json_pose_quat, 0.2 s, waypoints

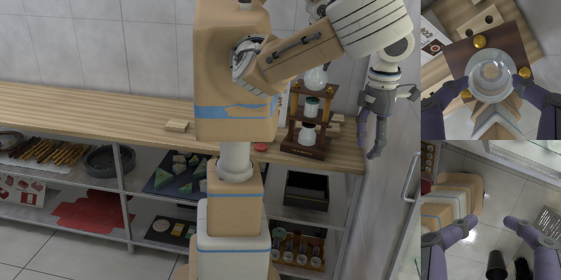R 265 -332 420, 0 0 -100, 3 -100 0, 33, tips 0 -25 146, 0 24 147. L 344 362 379, 19 19 -96, 71 -71 0, 49, tips 0 33 146, 0 -33 146. Base. Camera -87 -1032 838, 1 87 -49, 100 -1 0
{"right": {"position": [0.265, -0.332, 0.420], "rotation": [0.002, -1.000, -0.016, -0.001], "gripper": 0.033, "thumb": [0.000, -0.025, 0.146], "index": [0.000, 0.024, 0.147]}, "left": {"position": [0.344, 0.362, 0.379], "rotation": [0.052, -0.916, -0.378, -0.124], "gripper": 0.049, "thumb": [0.000, 0.033, 0.146], "index": [0.000, -0.033, 0.146]}, "base": [0.000, 0.000, 0.000]}

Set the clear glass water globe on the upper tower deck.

{"right": {"thumb": [0.000, -0.026, 0.146]}, "left": {"position": [0.345, 0.363, 0.379], "rotation": [0.052, -0.916, -0.379, -0.124], "gripper": 0.034, "thumb": [0.000, 0.011, 0.140], "index": [0.000, -0.002, 0.136]}}
